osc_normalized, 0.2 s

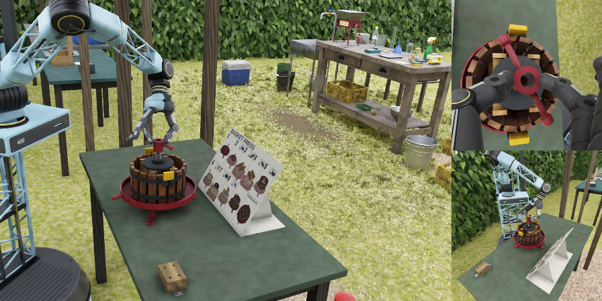R 618 168 280, 25 -53 -81, -74 -64 20, 31, tips 0 -28 175, 30 97 176, 0 27 178, -30 103 174. Base. Camera 1347 -1261 909, -28 88 -38, 94 33 6

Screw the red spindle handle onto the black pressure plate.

[0.005, 0.001, 0.000, -0.007, 0.002, -0.232, 0.78, 0.000, 0.000, 0.000, 0.000, 0.000, 0.000, 0.000, 0.000, 0.000, 0.000, 0.000, 0.000, 0.000, 0.000, 0.000]
